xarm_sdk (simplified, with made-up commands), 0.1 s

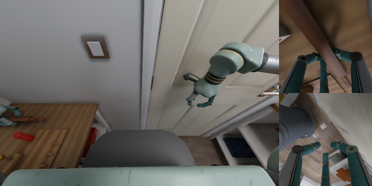R 366 -282 160, -1 0 -100, 32 -95 0, 32, tips 0 -24 147, 21 12 146, -20 12 147. L 330 715 36, 0 0 -100, 100 -1 0, 21, tips 0 30 147, 5 -11 141, -7 -11 141. Base. Camera 103 2 551, 64 -1 -77, -1 -100 0
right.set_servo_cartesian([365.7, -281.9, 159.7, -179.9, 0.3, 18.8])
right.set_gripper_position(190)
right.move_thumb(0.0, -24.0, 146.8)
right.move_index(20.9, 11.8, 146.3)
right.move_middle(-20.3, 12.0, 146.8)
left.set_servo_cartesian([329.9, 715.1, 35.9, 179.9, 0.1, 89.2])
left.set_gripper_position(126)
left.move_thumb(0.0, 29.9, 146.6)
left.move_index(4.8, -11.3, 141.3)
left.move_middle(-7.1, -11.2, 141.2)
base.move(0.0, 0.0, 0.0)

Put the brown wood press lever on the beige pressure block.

right.set_servo_cartesian([337.6, -313.3, 159.8, -179.9, 0.4, 18.8])
right.set_gripper_position(186)
right.move_thumb(0.0, -24.7, 146.6)
right.move_index(21.4, 12.1, 146.4)
right.move_middle(-20.6, 12.1, 146.9)
left.set_servo_cartesian([324.8, 667.0, 69.7, 179.7, 0.2, 86.4])
left.set_gripper_position(37)
left.move_thumb(0.0, -12.1, 119.6)
left.move_index(-0.7, 18.9, 127.1)
left.move_middle(-0.1, 17.8, 127.2)
base.move(-0.2, 0.0, 0.0)
